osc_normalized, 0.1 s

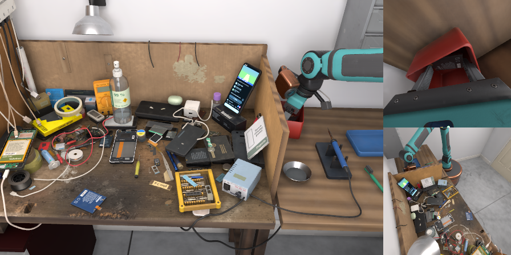R 695 397 38, 14 25 -96, -86 50 1, 72. Camera -267 688 745, 79 2 -62, 3 -100 1

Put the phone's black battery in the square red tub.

[0.000, 0.000, 0.000, 0.000, 0.000, 0.000, -0.14]
